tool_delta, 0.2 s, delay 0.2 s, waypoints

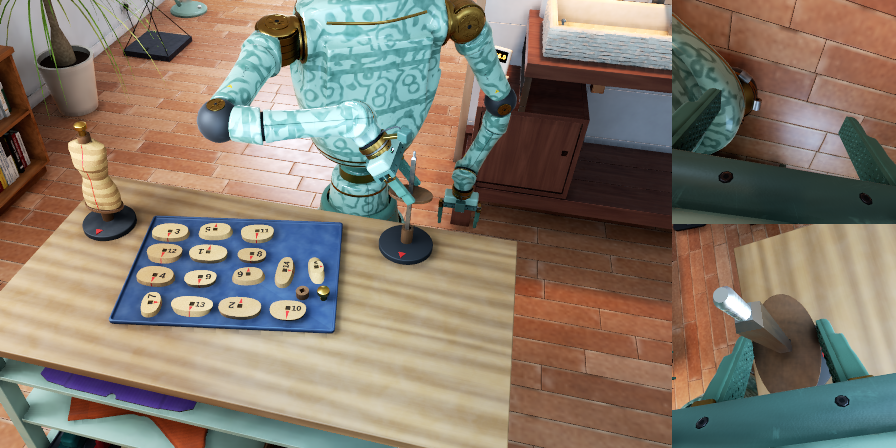R 169 850 1114, 62 77 -17, -27 0 -96, 58. L 420 1400 1655, 0 100 0, 98 0 -21, 110. Base. Camera 1862, 0 65 76, 100 0 0

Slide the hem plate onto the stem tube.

R469501537499501501494 L500500500 B500500500
